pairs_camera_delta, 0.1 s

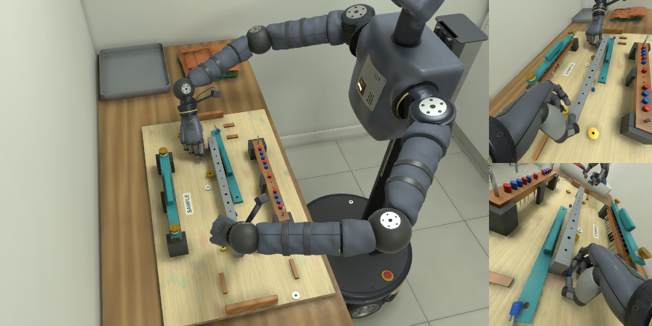R -144 -40 1541, 16 65 75, 8 74 -66, 9, tips 17 30 107, 18 64 108, 7 44 74, -10 40 66, -22 39 59. L -21 192 1222, 29 37 88, 83 36 -43, 9, tips 17 -30 107, 18 -64 108, 6 -43 74, -10 -40 66, -21 -40 59. Base. Camera 1143, 1 -67 -75

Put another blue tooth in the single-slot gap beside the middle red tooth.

R: position x=+0 y=+0 z=+0 grip=-7 thumb thumb_x=+0 thumb_y=+4 thumb_z=+0 index index_x=+0 index_y=-4 index_z=+0 middle middle_x=+0 middle_y=+0 middle_z=-1 ring ring_x=+0 ring_y=+0 ring_z=+0 little little_x=+0 little_y=+0 little_z=+0 | L: position x=+0 y=+0 z=+0 grip=-1 thumb thumb_x=+0 thumb_y=+0 thumb_z=+0 index index_x=+0 index_y=+0 index_z=+0 middle middle_x=+0 middle_y=+0 middle_z=+0 ring ring_x=+0 ring_y=+0 ring_z=+0 little little_x=+0 little_y=+0 little_z=+0 | base forward=+0 left=+0 turn_left=+0.0
